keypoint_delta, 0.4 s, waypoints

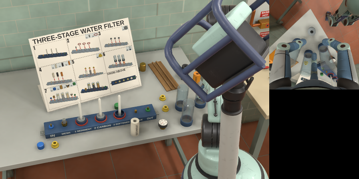R 350 1143 1247, -1 100 0, -78 -1 -63, 51, tips 0 -33 146, 29 17 146, -29 17 147. Base. Camera 1266, 0 65 76, 100 -1 0

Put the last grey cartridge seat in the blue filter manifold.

R515600506500500495506500501t500501500i500500500m500500500
